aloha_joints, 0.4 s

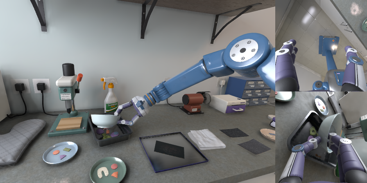R joints 128 32 71 51 -48 -80, 724 -322 82, 56 61 -56, 70 0 71, 0, tips 0 -7 144, 12 11 146, -12 9 146. L joints 161 0 73 0 -88 90, 548 225 310, 0 0 -100, 0 -100 0, 126, tips 0 75 145, 12 -74 147, -12 -74 147. Torso joints 685. Camera 364 84 380, 53 -80 -29, -82 -56 5
[2.815, 0.000, 1.271, 0.000, -1.528, 1.571, 1.00, 0.000, 0.075, 0.145, 0.012, -0.074, 0.147, -0.012, -0.074, 0.147, 2.242, 0.559, 1.247, 0.890, -0.835, -1.394, 0.00, 0.000, -0.007, 0.144, 0.012, 0.011, 0.146, -0.012, 0.009, 0.146, 0.685]

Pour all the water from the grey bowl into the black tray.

[2.818, 0.000, 1.273, 0.000, -1.527, 1.571, 1.00, 0.000, 0.075, 0.145, 0.012, -0.074, 0.147, -0.012, -0.074, 0.147, 2.192, 0.560, 1.206, 0.972, -0.913, -1.305, 0.00, 0.000, 0.021, 0.126, 0.012, -0.012, 0.134, -0.012, -0.013, 0.134, 0.685]
